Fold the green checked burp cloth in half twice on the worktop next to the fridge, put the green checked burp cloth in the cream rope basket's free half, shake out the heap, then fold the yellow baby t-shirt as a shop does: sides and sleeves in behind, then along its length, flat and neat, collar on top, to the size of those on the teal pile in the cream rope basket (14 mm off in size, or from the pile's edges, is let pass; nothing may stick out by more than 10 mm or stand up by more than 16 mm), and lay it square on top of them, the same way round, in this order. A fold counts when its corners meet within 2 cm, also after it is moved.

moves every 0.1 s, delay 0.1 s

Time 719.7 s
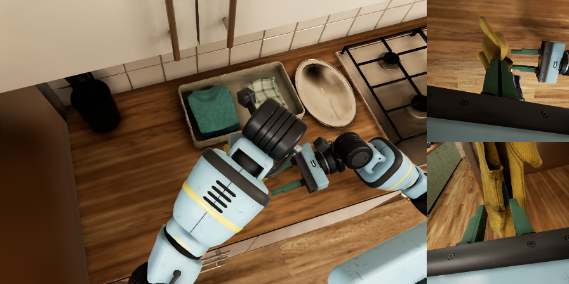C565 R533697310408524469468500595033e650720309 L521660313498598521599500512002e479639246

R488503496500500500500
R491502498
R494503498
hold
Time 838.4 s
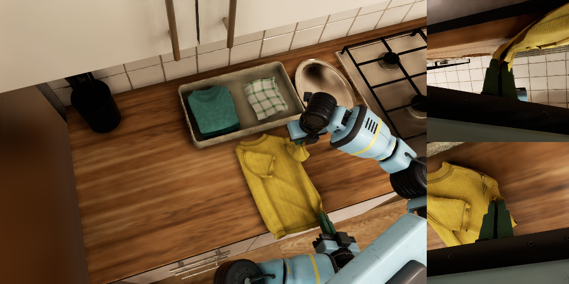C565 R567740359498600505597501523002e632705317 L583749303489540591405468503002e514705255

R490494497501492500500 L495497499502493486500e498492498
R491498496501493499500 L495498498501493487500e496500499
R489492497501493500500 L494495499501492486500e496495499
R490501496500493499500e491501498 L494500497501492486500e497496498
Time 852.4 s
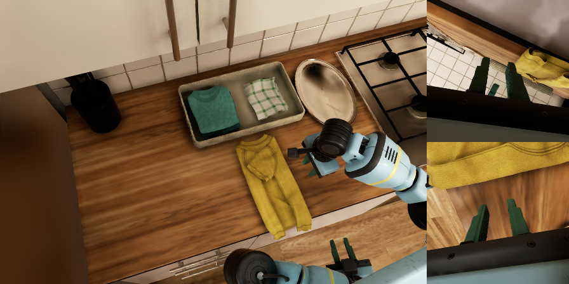C565 R572734334497600502464497593033e638701296 L591747284504549587404525490029e519694259

R515495497505493507500 L489494508503513511500
R515496497505493506503 L489495508502512511505
R514496496505493506500 L489496507502512511500e481483490
R513496496505492506500 L489497506502513511500e480484489
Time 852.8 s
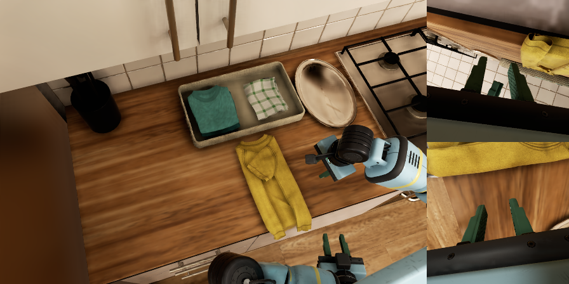C565 R577732333489599508457488590036e651703297 L587745287511548587401512506034e510688256

R512497495505492506500 L489497505502513511500e481485488
R511498494505493507503 L489498504502512511505e483485488
R510499494504493507500 L490498502502512511500
R509499493504493506500 L490499501502512511500
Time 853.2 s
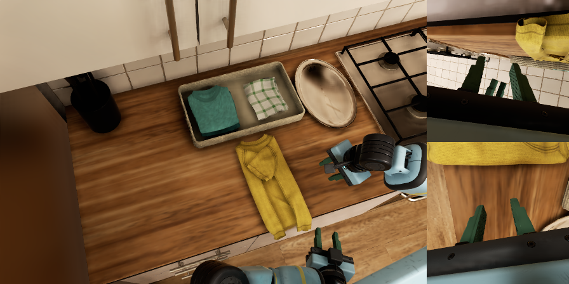C565 R584731331477596516448474582039e664706296 L581744290520548585404492527039e502681251

R507499492505493506500 L490499500503512510500
R506499491505493506503 L490500499504512510503
R506500490505493506500 L491500498505513511500e483497490
R505501489505493506500 L491501497505512511500e480505492
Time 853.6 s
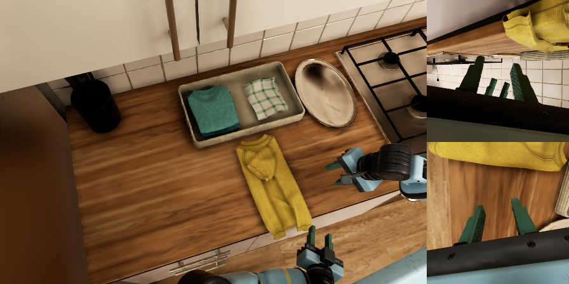C565 R587730327466592519443463573042e674709294 L577743290528548583413475544042e495677246

R505502489504494506500 L491502497505512510500e478509492
R506504488504494505503 L491503498505512510503e477512492
R506505487505493505500 L491503497505512510500e477513491
R505505486505493506500 L491503496506512510500e478513490
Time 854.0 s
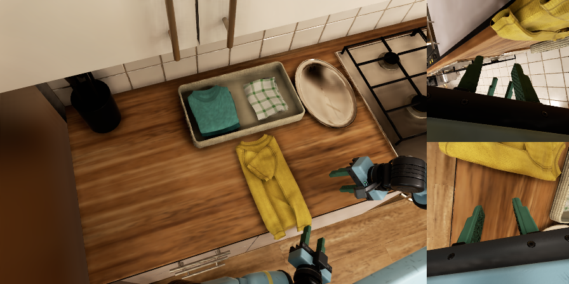C565 R590731322456587522440453564045e683713291 L573744288536546581428458556045e486681242

R505506486504494506500 L491504497506512510500e479512489
R505507486504494506504 L491505497505512510503e475520488
R505507486505493506500 L490505497505512510500e472527486
R504507486505493505500 L489505496505512510500e474524484
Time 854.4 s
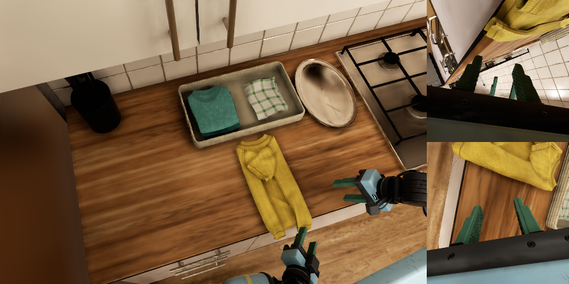C565 R592734316446581524438443554049e692717286 L569746287544546577447443563048e476687237

R504508485504493505500 L489506496506512510500e480516484
R504508486504494506503 L490506496506512510503e482510484
R504509487504494506500 L489506495505512511500e484507483
R503509487505493506500 L488505496506512511500e486502483
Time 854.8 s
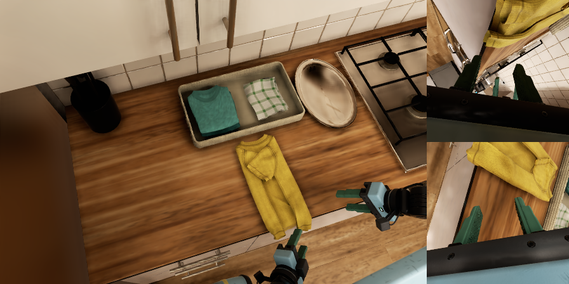C565 R594737310437574523439434544052e700721280 L564748285550547573469431565051e466695231

R502510487505493506500 L488506496506512510500e486503483
R501510487505494506503 L487506496507512509504e485507481
R497513487505494506500 L486508495508511509500e484511480
R494515486505493505500 L484508495508511509500e486510479
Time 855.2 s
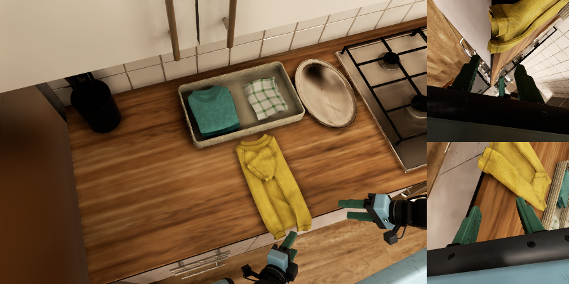C565 R595741304429566522441426532055e707724274 L559751283556548568492422562055e460697223

R491516486505493505500 L484507495508511510500e488506480
R489518486504493506503 L484507495509511510503e489504480
R487519485504493506500 L483509494509511509500e490502480
R485521484504494506500 L482510494508511509500e490502479
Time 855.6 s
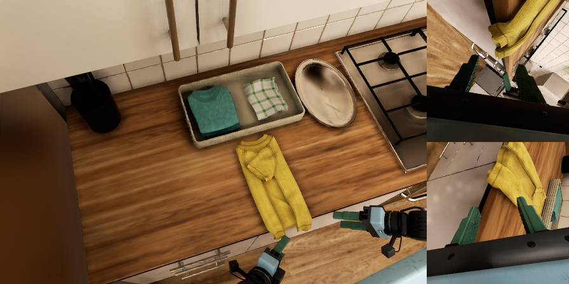C565 R591748298421558519445419521058e709728271 L552754281560548564514415550058e454701214

R485518486505494505500 L484508495507510508500e492501482
R487517488504495504500 L486508495506509507500e494500485
R491513491503496504500 L489506497505507506500
R494509494502497503503 L493504498503504504500
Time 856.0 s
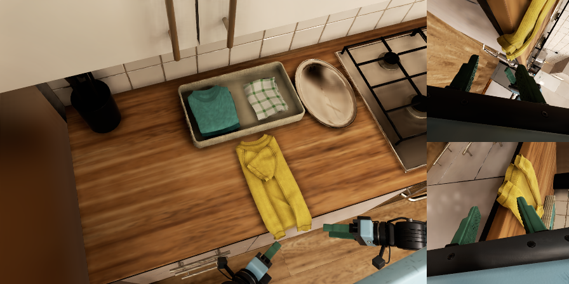C565 R585756292415551515450414510058e708734270 L545758279564548560531412537058e451701206

R497505497 L497502499502502502500
hold
hold
L500500500
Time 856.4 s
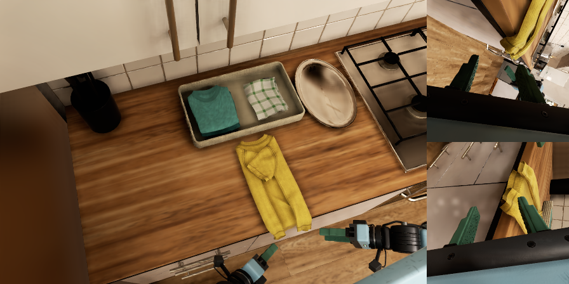C565 R583759290414548514452412508061e707737270 L543759278564548559536412533058e450701204

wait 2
R499501500 L501500500500500500503
R497502500 L503501501
R495502500500500500503 L504502503
R495502501 L504502504e501508505
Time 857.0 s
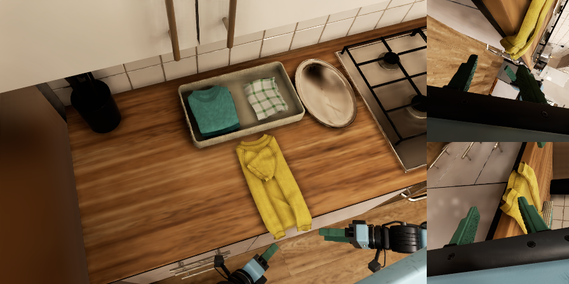C565 R583759290414548514452412508061e706737270 L543759278564548559536412533061e450701205

R495502501 L504503503
R495502500 L504502503
R495502500 L505501503500500500503
R496502501 L505502503
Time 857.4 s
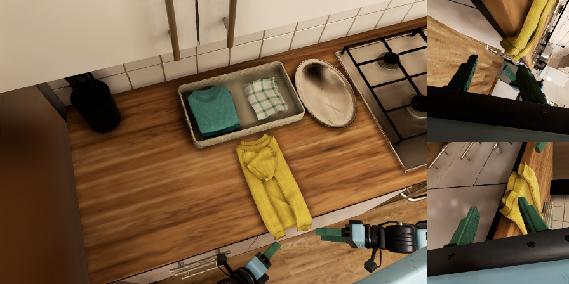C565 R580760290413548514452412508062e704739272 L545760280564548559536412533061e451704207

R496502501 L504502503
R495502501 L503502504
R495502501 L504502504
R495502501 L504502504e502507505
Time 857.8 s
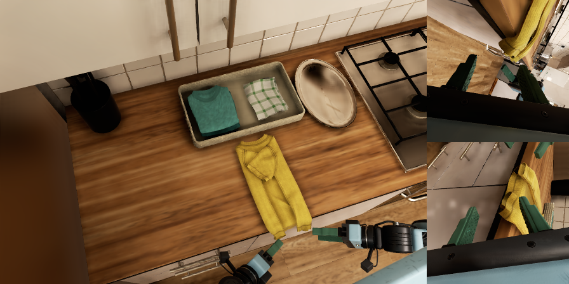C565 R578761290414548514452412508064e702740273 L547761281564548559536412533064e452705209

R495502501500500500503 L503502504500499500503e500507503
R495502501500500500504 L503502504e501506504
R495501502 L503501504e501503504
R495501503 L503501504e502505504
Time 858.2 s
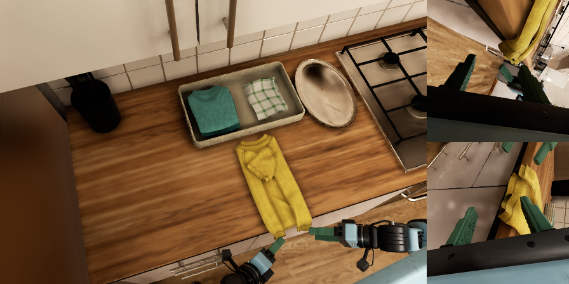C565 R576762291414548514452412508068e700742274 L549762283564548560535412533067e452708212

R495501502 L504501504e502504505
R495501502 L503501504e502502505
R496501503 L502501505500500500503e503503505
R496500503500500500503 L502500506e503503505
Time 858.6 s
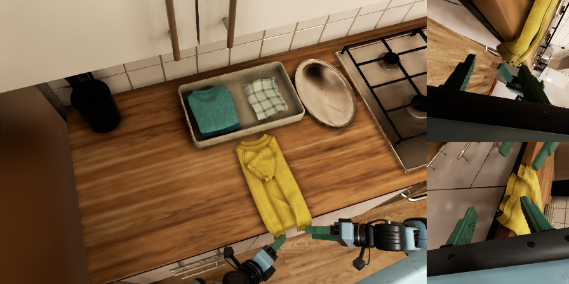C565 R574762292414548514452412508068e698743275 L550762285564548560535413533067e453709214

R495500503 L503500505e501502504
R495501503 L502501505e503503505
R496500504 L502500505e502502504
R496499504 L502500505e502501504
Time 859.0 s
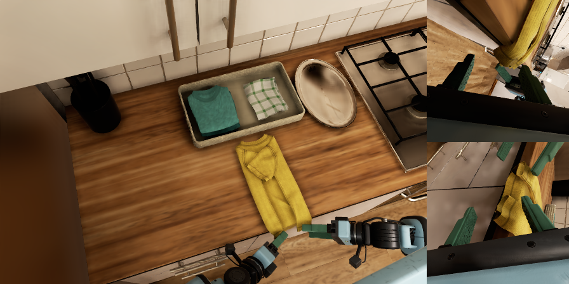C565 R572762293414548514452412508071e696744276 L551762287564549560535413533070e454710216

R496500504 L501500506e501502503
R496500504 L500500506e502502503
R496501504 L500500505e502501503
R496500504 L501499506e502500504
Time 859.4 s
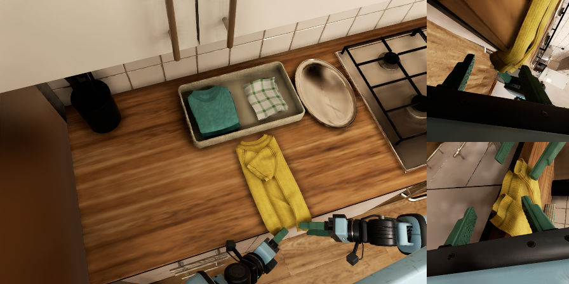C565 R570762295414548514452412508071e694744278 L552762289564548560535413533070e455711217

R497501504 L501500506e502500504
R497499505 L500500506e503500504
R497499505 L500500505e502500503
R496500504 L500500505e502501503
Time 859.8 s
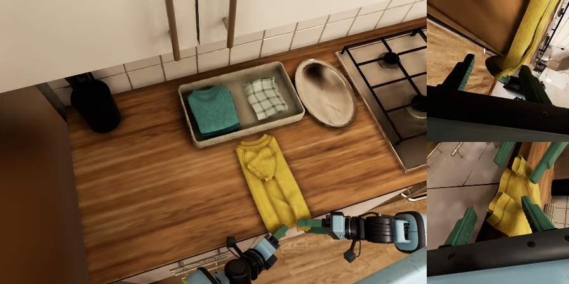C565 R568762297414548514452412508071e692744279 L552762292564548560535412533070e456711219

R497500504 L500500505e502501503
R497500505 L500500506e503501504
R497500505 L501500506e501500503
R498499503 L500499503e502502502
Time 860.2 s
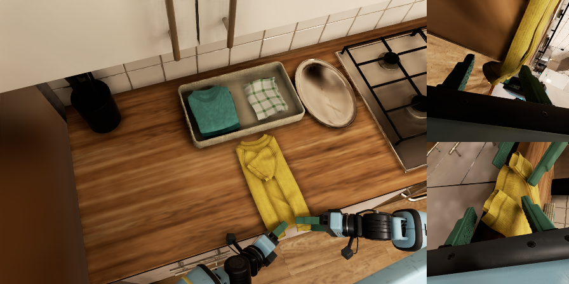C565 R567762299414548514452412508071e691744280 L552762295564548560535413533070e456711220

R499497501500501500493 L500497500500500500494e498501498
R500495499 L500495499e499500498
R499498500 L500499500e500499500
L500502501e500498501
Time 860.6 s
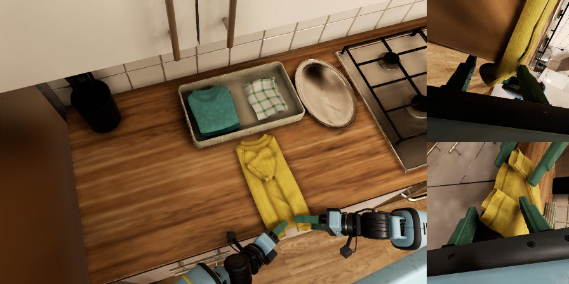C565 R567762300414549514452413509064e690744280 L552761295564548560535413533064e456711220

R500504502 Le500499501
hold
hold
hold
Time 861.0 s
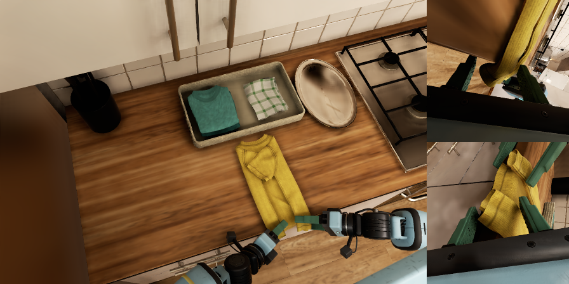C565 R567762300414549514452413508064e690744280 L552762295564549560535413533064e457710221

R499499501501500500494 L499499500500500500494
R499498500 L500498499
R500496499501499500500 L500496499500501500505
R500494498500499500503 L500495498500501500503
R501494497 L500495497
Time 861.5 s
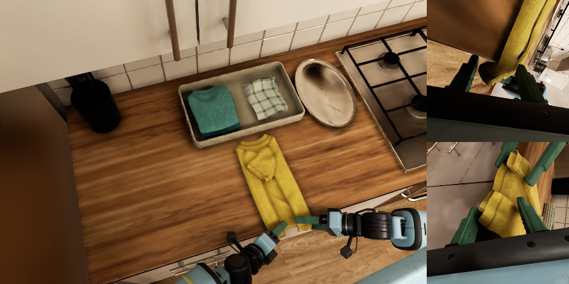C565 R567761299414549514452413508058e690743280 L552761295564549559536413533061e457709220

R502494497500500500496 L500495496500499500496
R502494497 L500494496
R502495497500500500493 L500494496500500500494
R502495498 L500494497
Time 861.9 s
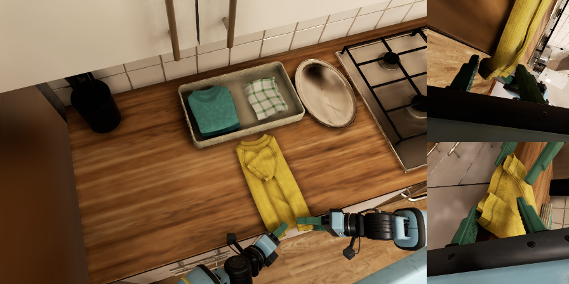C565 R567758298414549514452413508058e691742281 L552758293564549559535413533057e456708219

R502494499500500500494 L500495498500500500494
R502495500 L499495500
R501496501500500500497 L498496501500500500497
R500498502 L498498502
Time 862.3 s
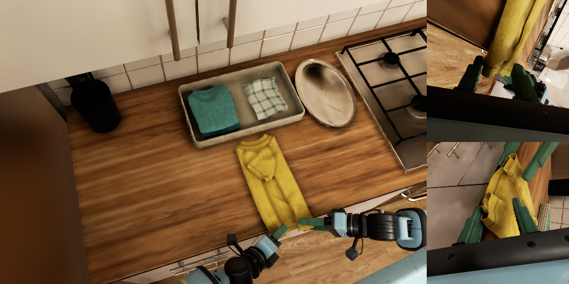C565 R568756297414549514452413508045e691741281 L552756292564549559535413533045e456706218

R500499503 L498499502
hold
hold
hold
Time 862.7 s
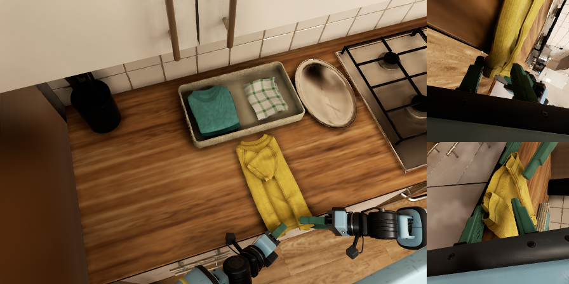C565 R568755298414549514452413508042e691741281 L551755293564549559535413533042e456705218

R500501499500500501497 L502501500500500500497
R500501499500500501496 L504502500501501500496
R500501499 L504503501
R499502499500501500492 L502502501500500500492
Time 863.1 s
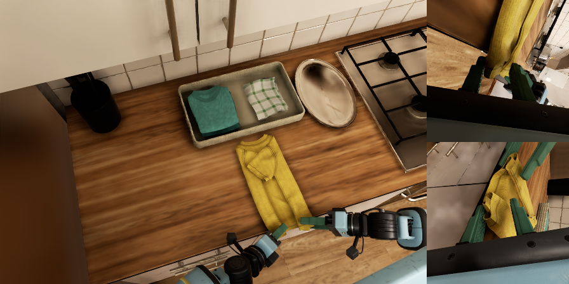C565 R568756298414548514452412508038e692741280 L552756293565548559536412532038e456706219

R500503499 L500503500
R502504499500500500492 L499504498500500500492
R503505500 L498505498
R503505500500500500492 L498505498500500500492
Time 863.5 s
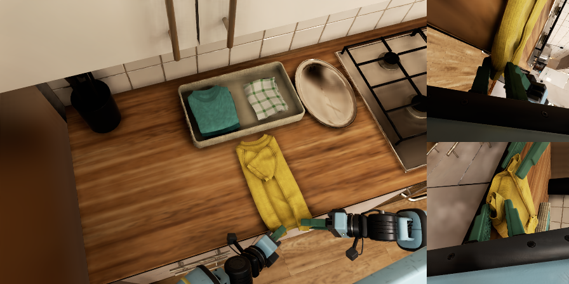C565 R569757298414548514452412508022e692742280 L552757293565548559536412532022e456707219

R503505500 L497505498
R503505499500500500494 L498505498500500500494
R502504499 L499503498
R501502500500500500497 L499501499500500501497
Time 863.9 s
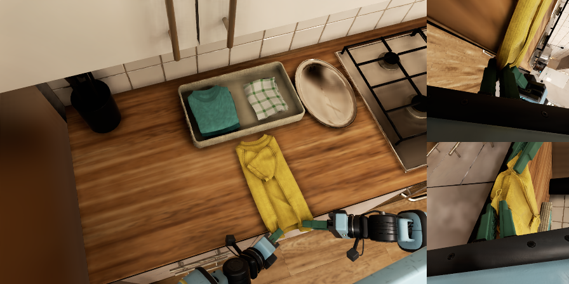C565 R570759297414548514453412508007e693742279 L552759292565548559536412532007e455709218

hold
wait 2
R500501501500500500497 L500501501500500500497
R500500501 L500501501499499499500
R501498502497502500500 L498499500497498498500
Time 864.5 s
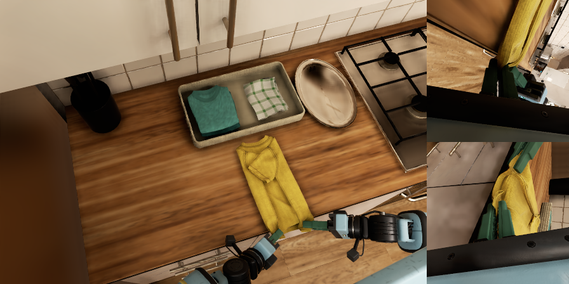C565 R570759297413548514453412508004e694742279 L551759292564548559536412532004e455709218

R501495502494503500500 L497496500495497496500
R501492502492504500500 L497492500494495495500
R501490501490505501500 L496489500492494493500
R501489500489505502500 L496489499491495492500
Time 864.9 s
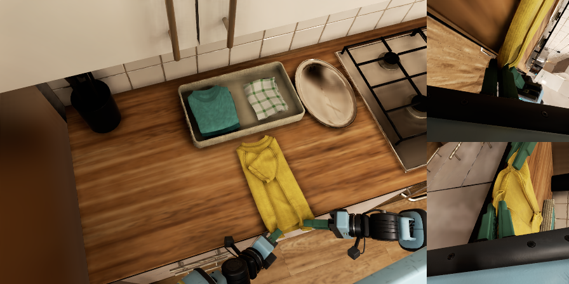C565 R570757298414549514453413516004e694742279 L551757292564548559530413539004e455708217

R501488501489505502500 L496489499491495492500
R501489501488506501500 L496489499491495493500
R501489501488506501500 L497489499491495492500
R500489501489505501500 L497489500491495492500
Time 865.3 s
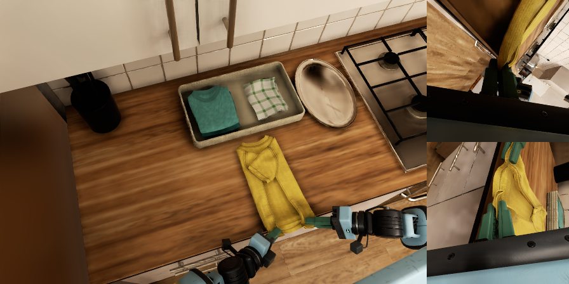C565 R570752298413549512458416534004e693741280 L549753291566549557516416552004e454703215

R500489501488505501500 L497489500491495493500
R501488501488505502500 L497488500491495493500e501481496
R501487500489505501500 L497488500491494493500e502479496
R501487500488505500500 L498487500491495493500e504479497
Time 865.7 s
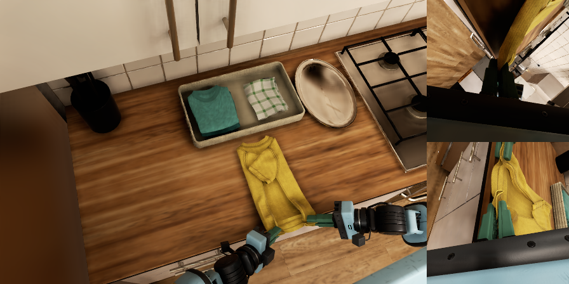C565 R570747298413549509463423552004e692739281 L548748291567549556503423564004e455697214

R500487500488505500500 L498487500490495493500e504483497
R500486501488505500500 L498486500490495493500e500492495
R500485502488505501500 L498486500490495494500e497503495
R500486501488505501500 L498486500490496493500e496506495
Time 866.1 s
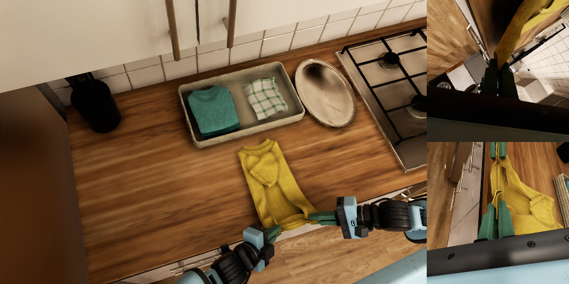C565 R570743298413550507467432565004e691737282 L548742292568549554491432573004e456690212

R500486501489505500500 L498485500490496493500e496505495
R499484501489505500500 L499485500491495493500
R499484501488505500500 L499485501491495494500
R500486501489504500500 L498486501491496494500
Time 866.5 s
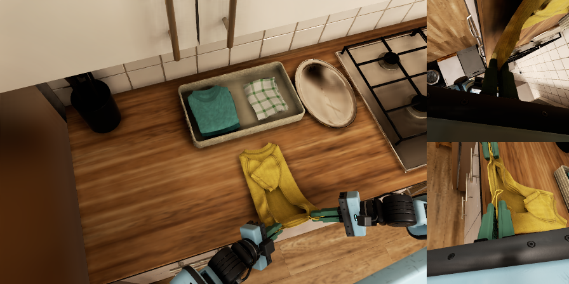C565 R570735299413550504473446580004e689735284 L547735292570550552478447582004e455692210

R500488501492503500500 L499488501492497495500
R499491501494503500500 L499491501494497496500
R500493500495502500500 L499493500497498497500
L499496500499499499500
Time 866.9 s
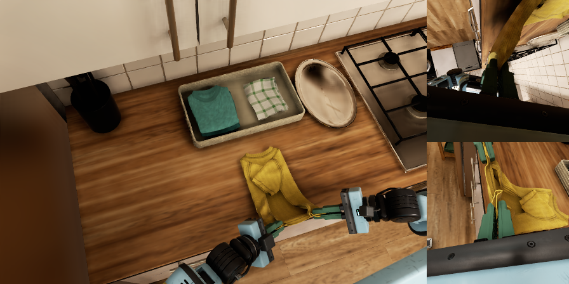C565 R570730299414550502478457588004e687733286 L547730292571550549470458586004e454692210

hold
L500501500
hold
hold
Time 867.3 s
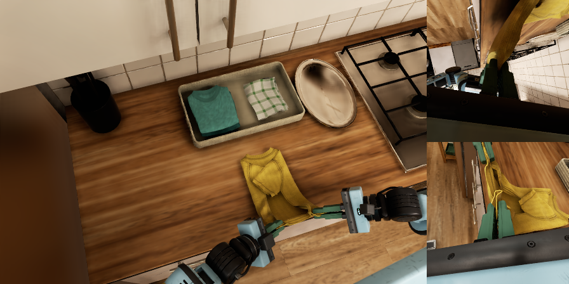C565 R570729299413550502478459589004e687732286 L547729292571550550469459586004e454692210

hold
hold
B506500500
B519501500
R500501503 L499501502499500500500 B535501501
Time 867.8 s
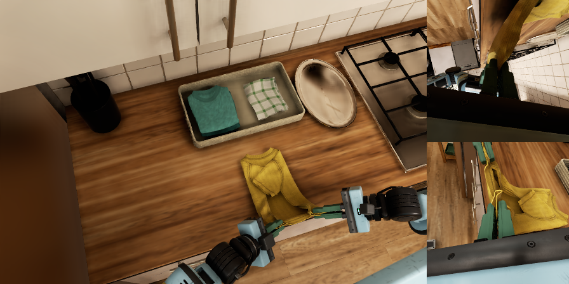C565 R570729299413550502478459589004e687732287 L547729292571550550469459586004e454692211

B546501501
B550501501
B545501500
B533501500
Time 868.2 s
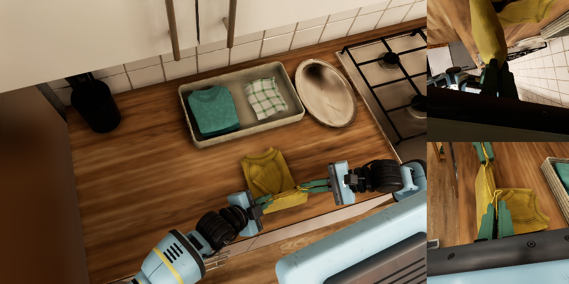C565 R563729320413550501478460589004e681732304 L540730313571550549469460586004e448692227

B516501500
hold
hold
hold
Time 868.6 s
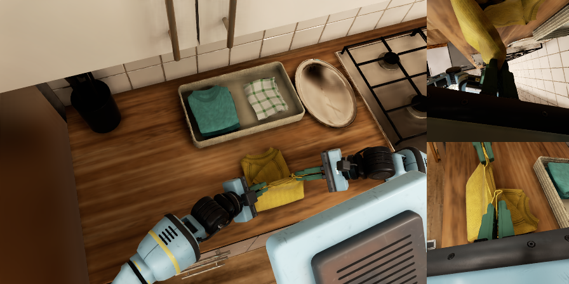C565 R561729326413550501478459589004e678732313 L538729319571550549469460586004e445692236

hold
hold
hold
hold
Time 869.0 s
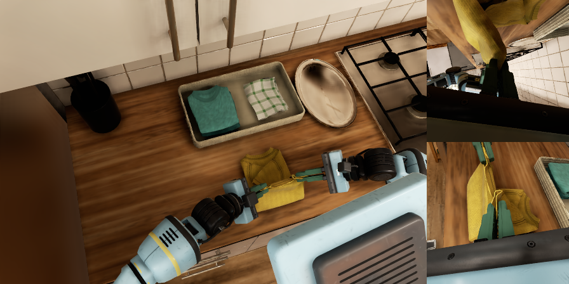C565 R561729325413550501478459589004e678732312 L538729318571550549469460586004e446692236

R500500500 L500500500
hold
hold
hold
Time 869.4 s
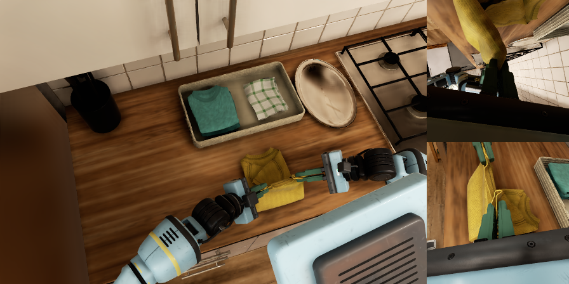C565 R561729325413550501478459589004e678732312 L538729318571550549469460586004e446692236

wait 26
R500498501496501500500 L499498501497499498500
R499496503492502500500 L499496503493498496500
R498495505489502499500 L498495505490498494500
R498495507486503499500 L498494507488498493500
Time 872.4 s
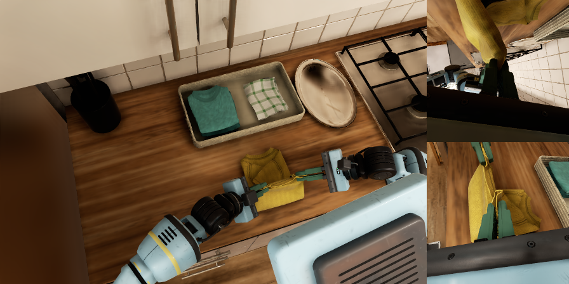C565 R560728326413550500479464591004e678732313 L538728319572550548466465587004e446692236

R498495508485504499500 L498494508487497493500
R498495508485504499500 L498496508487497493500
R498496508484503499500 L498497508486497492500
R497498508484503499500 L497498508486497492500
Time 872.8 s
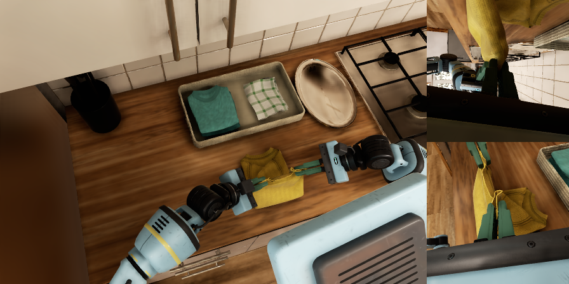C565 R559726329414551493483486598004e674732315 L537726322576551541460485591004e447695240

R497499509485504498500 L497499509486496493500
R497500509485504497500 L497500510487496494500
R497502510485504497500 L497502510486496494500
R497503511485504497500 L497503511486496494500
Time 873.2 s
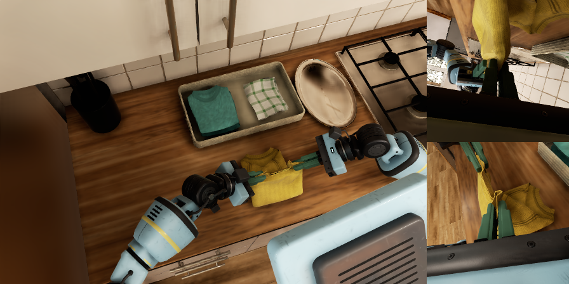C565 R558726333415551485488509599004e670732316 L536726326579550535455509589004e448697244

R497504511485504497500e492497504 L497504511486496495500e506499512
R497505511486504497500 L496505511485496495500e507499511
R497505511486504496500 L496505511486496495500e507500511
R497505511485504496500 L497506511486496495500
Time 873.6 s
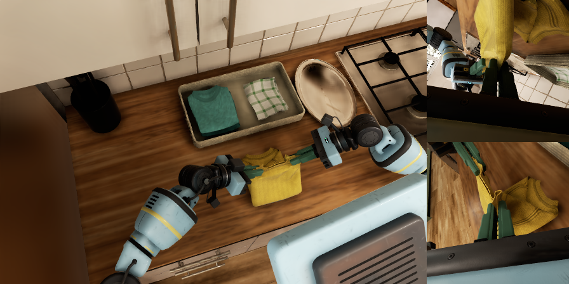C565 R557727338416550479495532595004e666731318 L535727331582550528452532582004e451697248

R497506511486504496500 L497506511486496496500
R497508511487504496500 L496507511486496496500
R497509511487504495500 L496509511486496497500
R497510511487504495500 L497510511487497497500
